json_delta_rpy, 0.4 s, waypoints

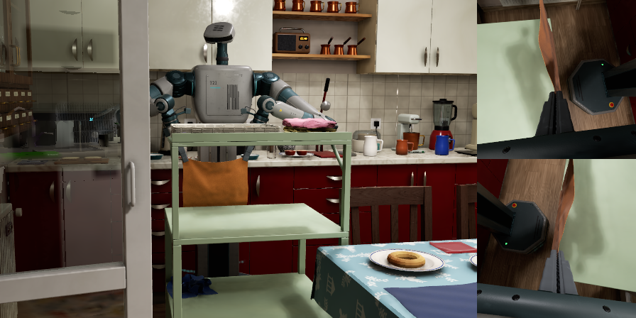R 463 -235 1021, -10 34 -93, 99 0 -10, 2. L 462 36 1020, -10 -34 -93, -99 1 10, 2. Base. Camera 2793 -467 1301, -97 20 -12, 20 98 1

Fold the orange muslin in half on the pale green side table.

{"right": {"position": {"x": 56.4, "y": 0.2, "z": -29.9}, "rotation": {"roll": -0.1, "pitch": -6.8, "yaw": 0.1}}, "left": {"position": {"x": 56.4, "y": 1.2, "z": -29.1}, "rotation": {"roll": -0.3, "pitch": -6.8, "yaw": 0.5}}, "base": {"forward": 0.0, "left": 0.1, "turn_left": 0.0}}
